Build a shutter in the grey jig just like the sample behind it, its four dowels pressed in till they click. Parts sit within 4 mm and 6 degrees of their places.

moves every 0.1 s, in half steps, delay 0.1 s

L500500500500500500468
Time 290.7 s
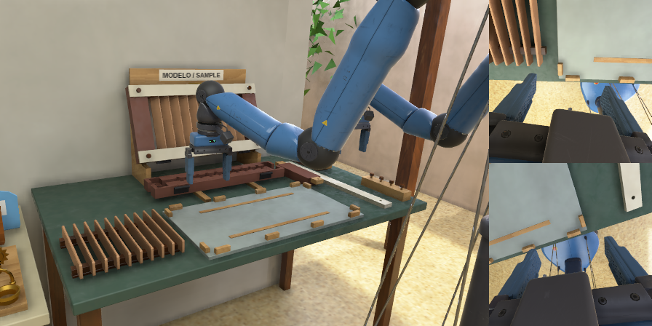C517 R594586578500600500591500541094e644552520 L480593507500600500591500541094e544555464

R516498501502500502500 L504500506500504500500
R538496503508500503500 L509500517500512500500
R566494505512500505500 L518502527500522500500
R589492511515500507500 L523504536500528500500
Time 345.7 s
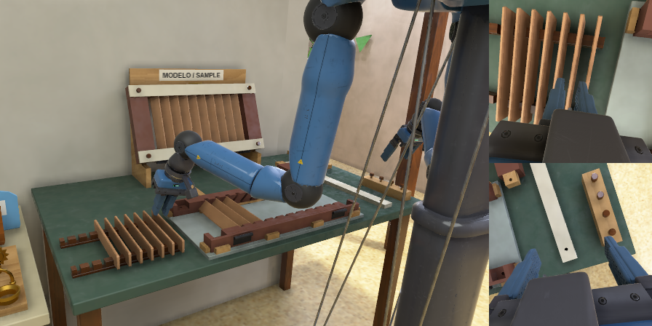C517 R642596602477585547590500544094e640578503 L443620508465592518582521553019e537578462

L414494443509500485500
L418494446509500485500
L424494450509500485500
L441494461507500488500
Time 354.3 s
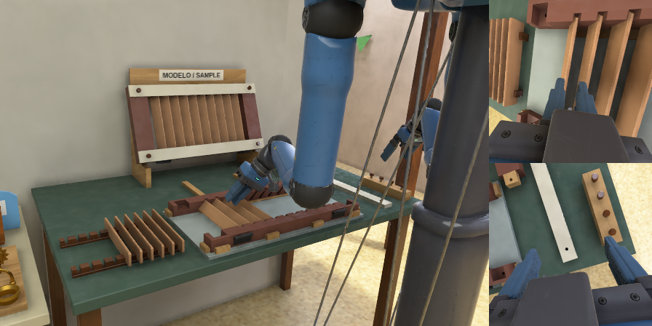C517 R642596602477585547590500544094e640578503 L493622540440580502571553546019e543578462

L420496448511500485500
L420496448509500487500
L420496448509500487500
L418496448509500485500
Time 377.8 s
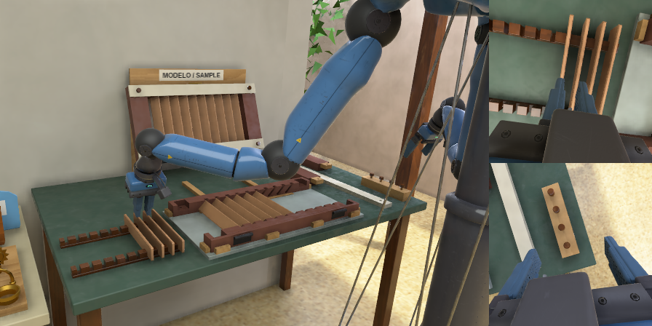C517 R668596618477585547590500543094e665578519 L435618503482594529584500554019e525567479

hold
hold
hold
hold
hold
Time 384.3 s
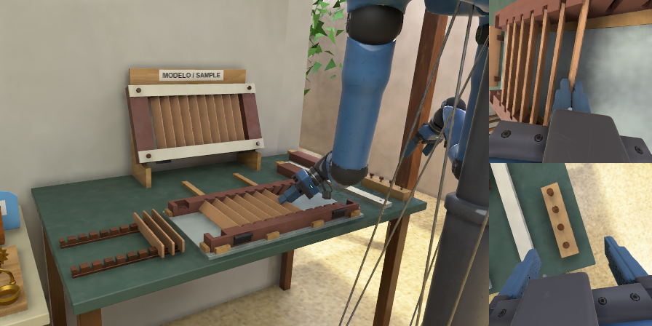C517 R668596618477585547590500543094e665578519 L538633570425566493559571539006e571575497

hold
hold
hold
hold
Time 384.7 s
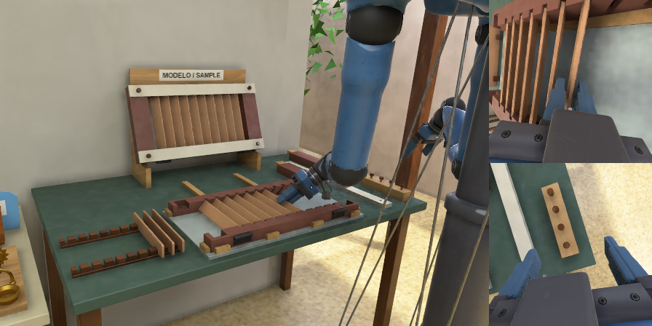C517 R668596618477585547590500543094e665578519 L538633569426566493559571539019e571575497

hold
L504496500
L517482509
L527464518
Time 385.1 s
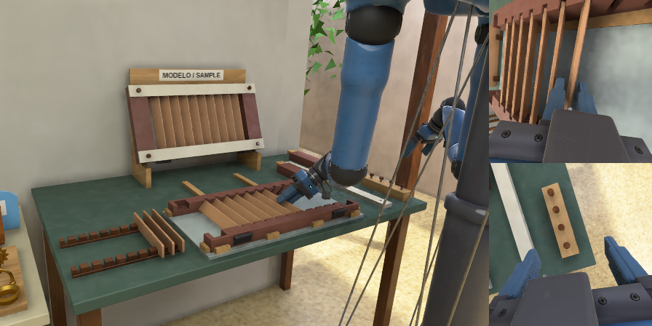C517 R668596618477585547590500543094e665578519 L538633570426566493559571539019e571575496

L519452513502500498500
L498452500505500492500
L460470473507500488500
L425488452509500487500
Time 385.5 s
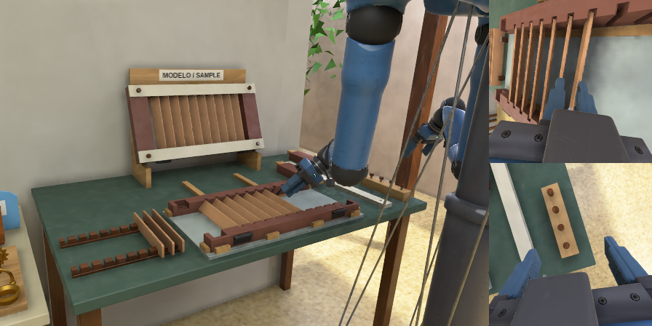C517 R668596618477585547590500543094e665578519 L540623571428570495562567540019e572575496

L412496443509500485500
L412496441511500485500
L414496443511500487500
L414496443509500487500
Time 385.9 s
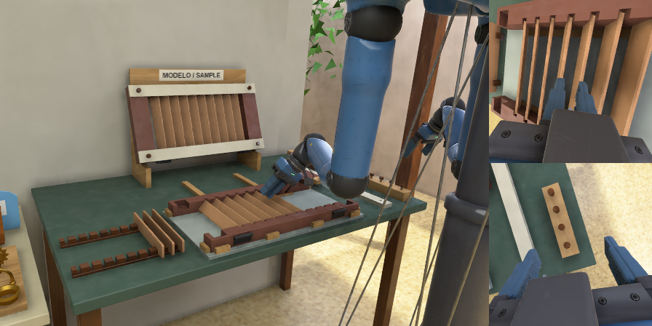C517 R667596618477585547590500543094e665578519 L521622558438578501570555545019e568578481

L414496445509500485500
L414498445509500485500
L414498443509500487500
L414496443511500487500
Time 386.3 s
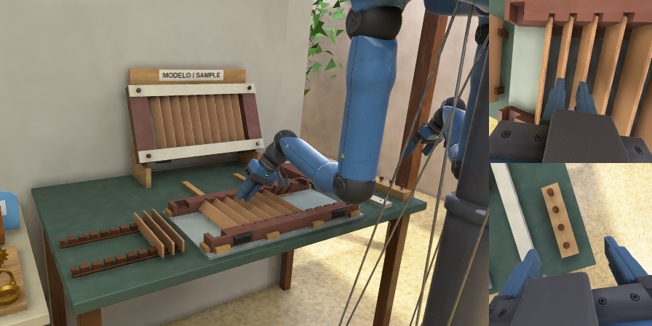C517 R668596618477585547590500543094e665578519 L501621546448585507576543549019e570578472

L412496443511498485500
L412496445509498485500
L414496445509500487500
L414496445509500487500
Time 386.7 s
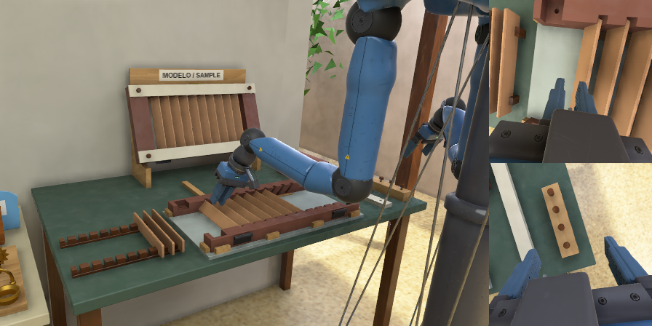C517 R668596618477585547590500543094e665578519 L482621534458590514580529552019e569578475

L414494443509500485500
L414494443509500485500
L414494443509500485500
L414494445509500485500
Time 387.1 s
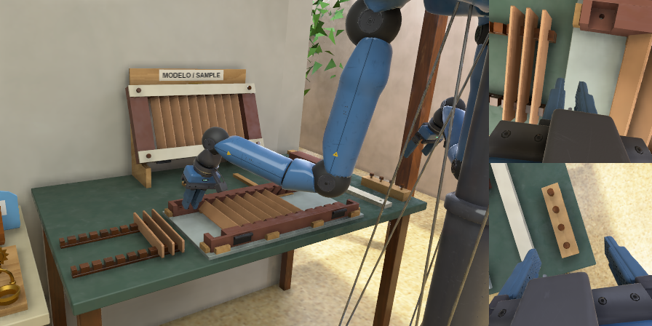C517 R668596618477585547590500543094e665578519 L463620521469593521583516553019e557577480

L416494447509498487500
L424494450507498487500
L443496461505500490500
L462496473504500494500
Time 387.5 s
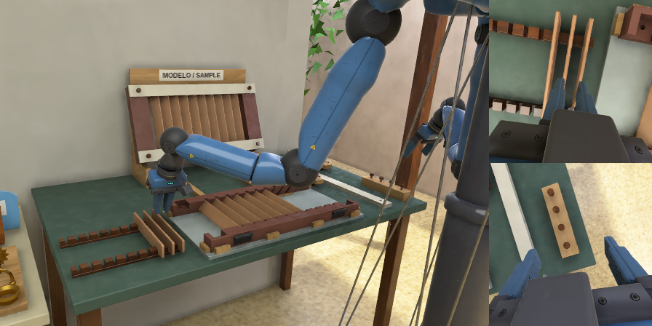C517 R668596618477585547590500543094e665578519 L445618510479594528584503554019e537572481

L481496487502500496500
hold
hold
hold
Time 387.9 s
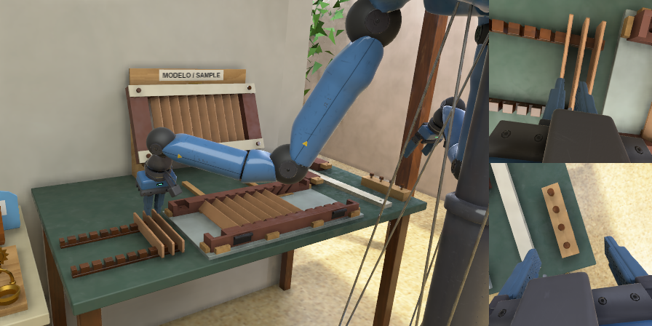C517 R668596618477585547590500543094e665578519 L441618507482594529584500554019e531570480

L494516496
L489532491
L487540491
L487544491
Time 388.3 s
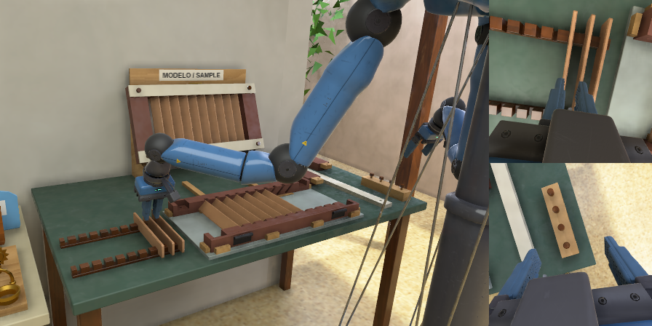C517 R668596618477585547590500543094e665578519 L440623506481594529584500554019e530569480

L492544495
L498538498500498500481
L502526500
L502518500
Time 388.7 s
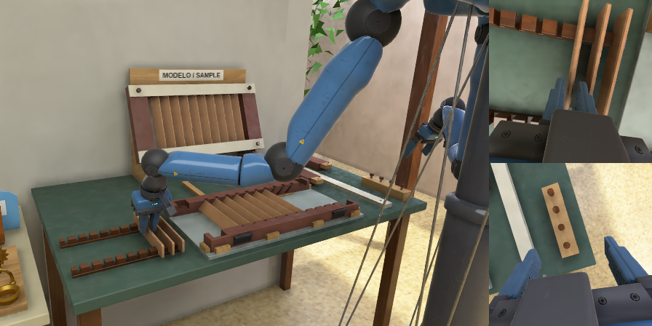C517 R668596618477585547590500543094e665578519 L438632505482594529584500555019e528568479

L500510500
hold
hold
L500482500
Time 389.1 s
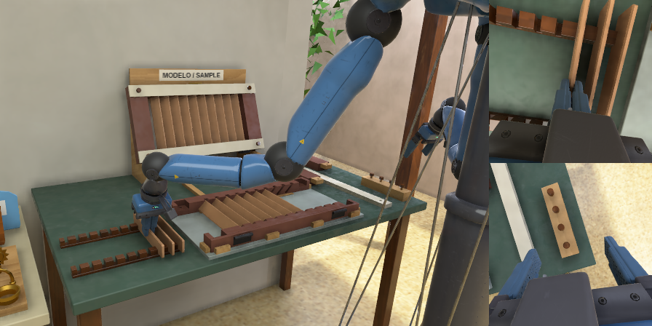C517 R668596618477585547590500543094e665578519 L438634505481594529584500555006e528568480

L500464500
L500450500
L506444502500502502500
L529452518496500506500
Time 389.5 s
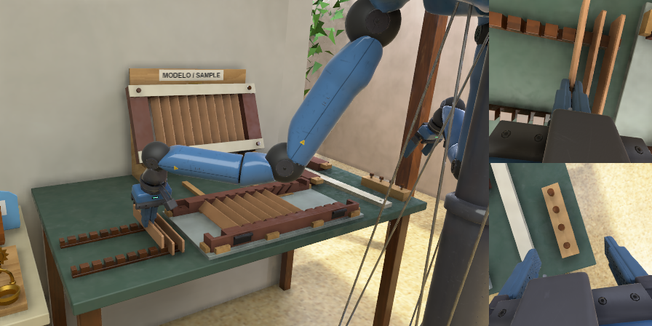C517 R668596618478585547590500543094e665578519 L438625505481594529584500555006e529569479

L555468536493500508500
L575486548493500512500
L584498555493500513500
L588502557491500513500
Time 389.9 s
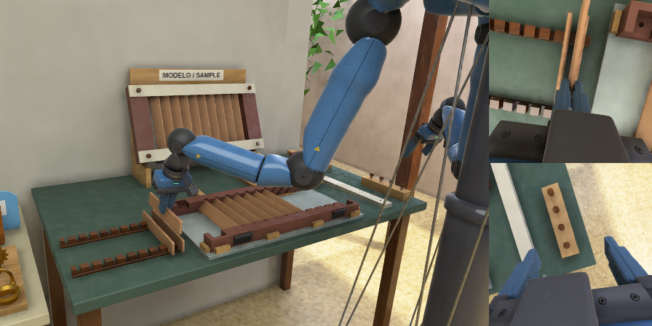C517 R668596618478585547590500543094e665578519 L451619514474593524583509554006e541574481

L588502557491500513500
L586502557493500513500
L586504557493500513500
L586504555491502513500
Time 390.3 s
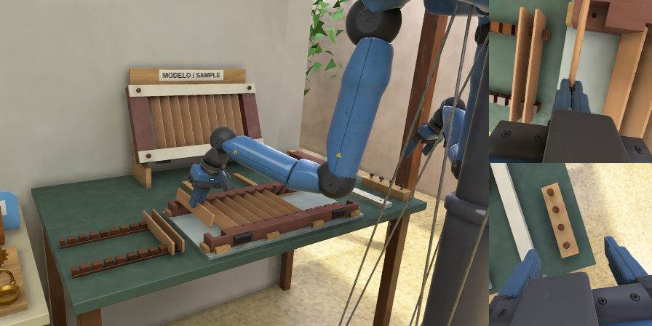C517 R668596618478585547590500543094e665578519 L471620526464592517581522554006e560578479

L586502557491502513500
L586500557491500513500
L588502555491500513500
L588502557493500513500
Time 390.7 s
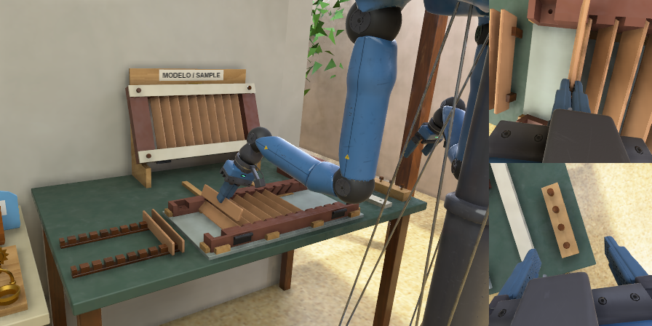C517 R668596618478585547590500543094e665578519 L490620539453588510578535551006e570578474

L586502557493500512500
L586502557491500511500
L586502557491500513500
L586502557491500513500
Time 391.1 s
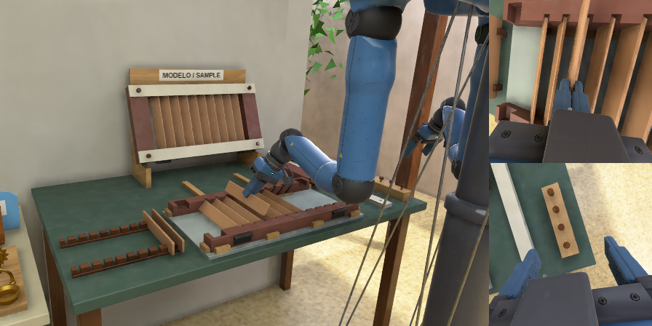C517 R668596618478585547590500543094e665578519 L510620552444583505574547549006e569578473

L588502557489500511500
L588502559489500511500
L588500559491500511500
L588500557491500511500
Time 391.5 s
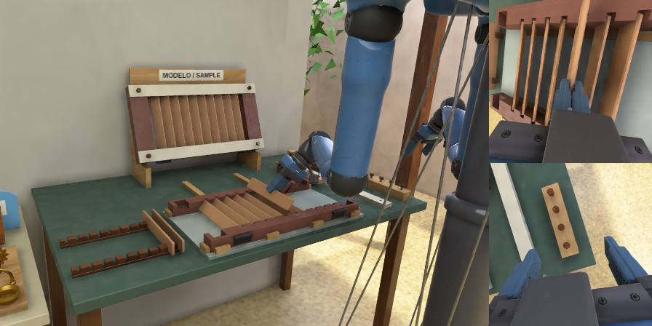C517 R668596618478585547590500543094e665578519 L530621564435576499568558545006e568578483

L586500557489500513500
L582500554491500513500
L576500550491500509500
L557508537494500506500
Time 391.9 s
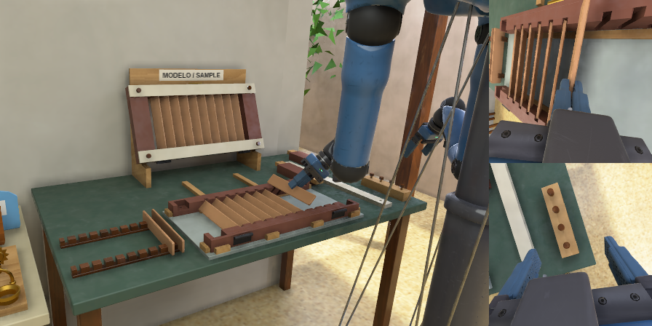C517 R668596618478585547590500543094e665578519 L549621577427568494561568541006e573574500

L534512523498500504500
L513510509
hold
L500500500
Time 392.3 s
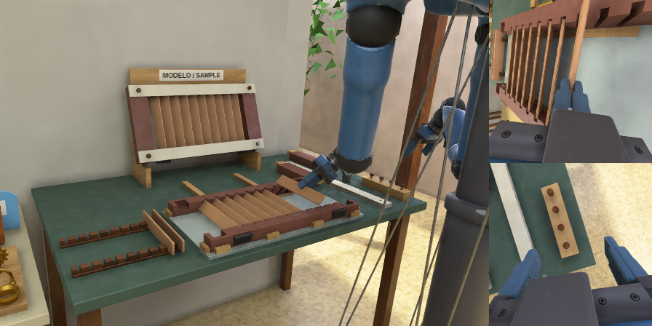C517 R668596618477585547590500543094e665578519 L556623581425566492559571539006e578571509

L500498500
hold
hold
L494506498
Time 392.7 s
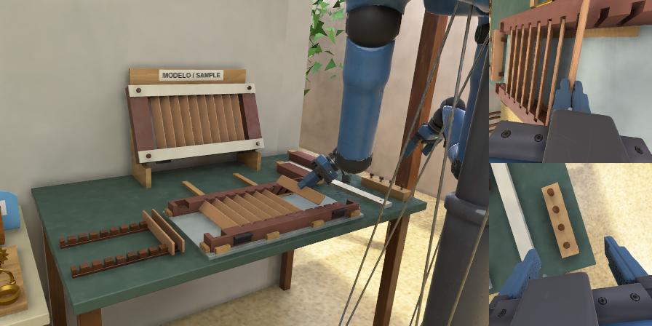C517 R668596618477585547590500543094e665578519 L556623581426567493559570539006e578571509

L490510493500502502500
L489512491
L489514491
L485518489
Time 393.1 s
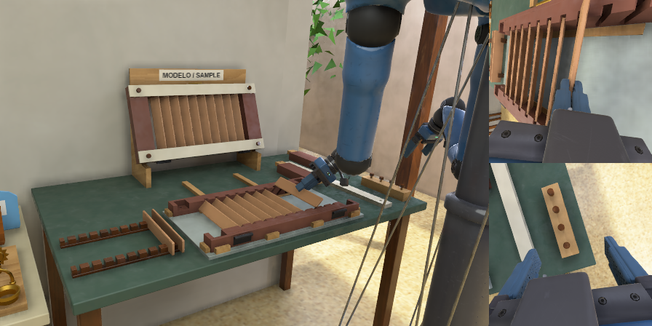C517 R668596618477585547590500543094e665578519 L553625580425566493559571539006e577571508

L483520487
L481524487
L479526486
L479524486
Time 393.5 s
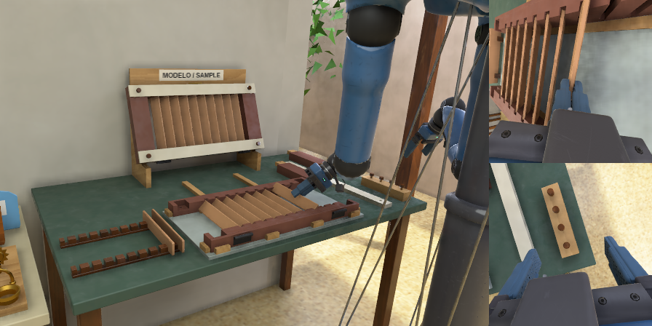C517 R668596618477585547590500543094e665578519 L549630577425566493559571538006e576572506

L483518489
L490510493
hold
hold
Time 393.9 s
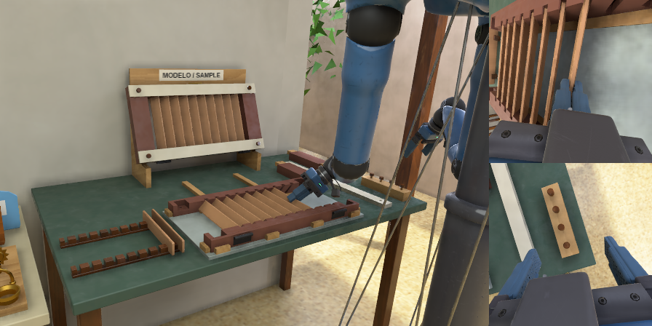C517 R668596618477585547590500543094e665578519 L547633575425566493559571539006e575573504

hold
L498502498500500500513
hold
hold
hold
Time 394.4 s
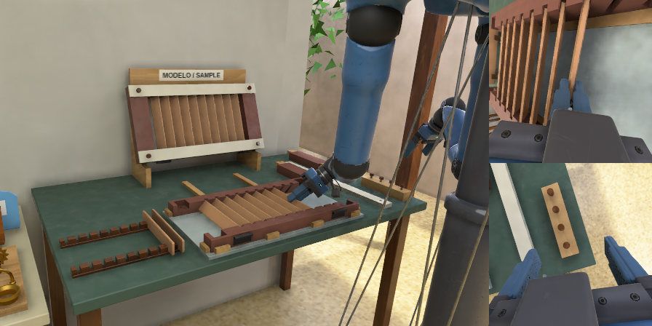C517 R668596618477585547590500543094e665578519 L547633575425566493559571539015e575573504

L502498502
L515482509
L527464516500500498500
L521452514502500496500
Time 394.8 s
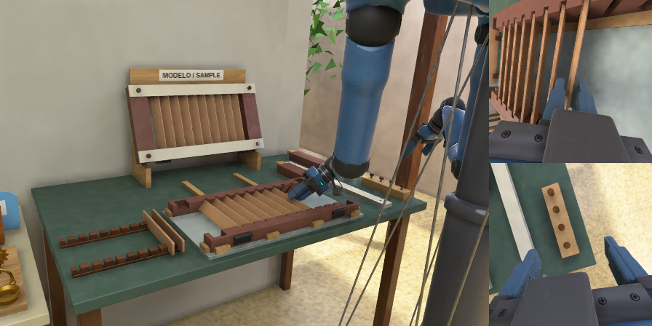C517 R668596618477585547590500543094e665578519 L549631576425566493559571539019e575573504

L502450504504500494500
L465468479507500490500
L431488455507500487500
L416498443509500485500
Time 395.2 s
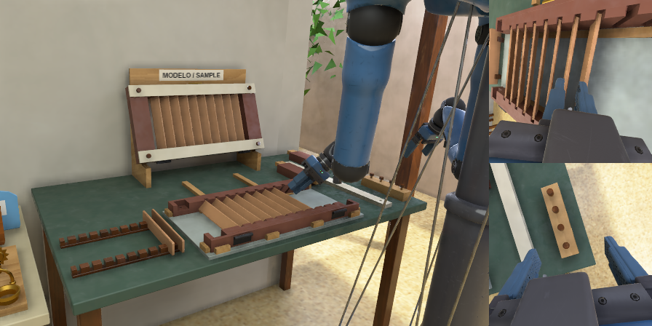C517 R668596618477585547590500543094e665578519 L545622575430571496563565541019e574574500

L416498445509500487500
L418498448509500489500
L420496448509500487500
L422496448509500487500
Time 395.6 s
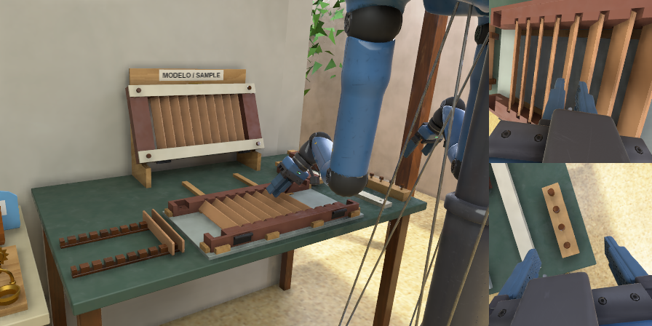C517 R668596618477585547590500543094e665578519 L526622562438579501571554545019e568578484

L420498448509498487500
L418498446509498487500
L418496446509500487500
L418496448509500489500
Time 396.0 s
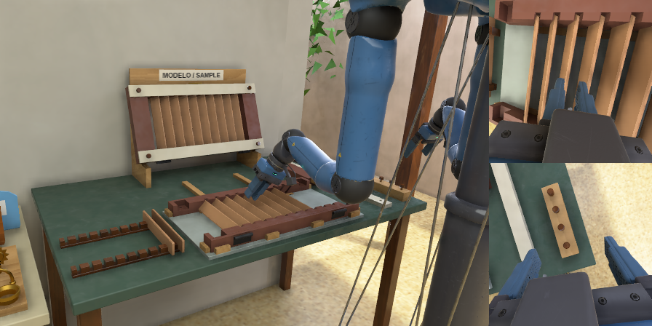C517 R668596618477585547590500543094e665578519 L508621550448585507576543549019e569578473

L420496448509500489500
L420496448509500487500
L418496450509500487500
L418496450509500487500
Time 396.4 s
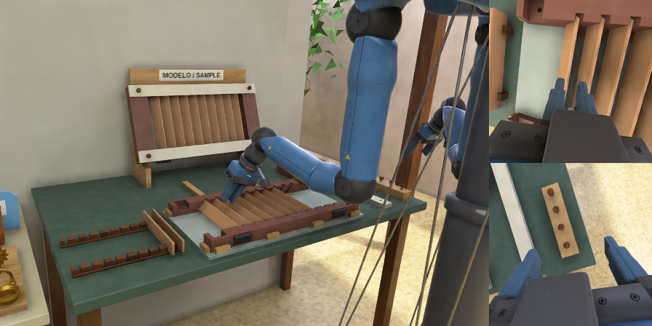C517 R668596618477585547590500543094e665578519 L490621539457589514580530552019e570578473

L420496448507500487500
L420496448507500487500
L418496448509500487500
L418494446509498487500
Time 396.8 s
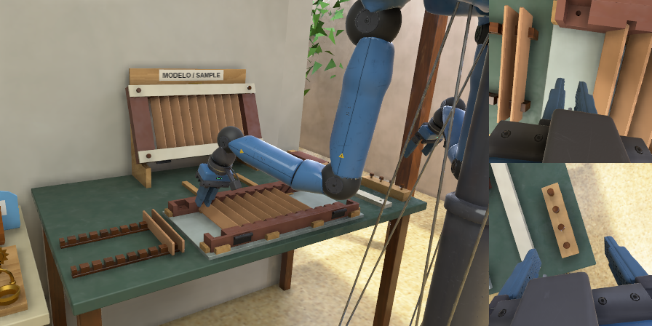C517 R668596618477585547590500543094e665578519 L472620527467592520583518553019e563578478

L420494448509498487500
L424494450507500487500
L431494455507500487500
L446496466505500490500
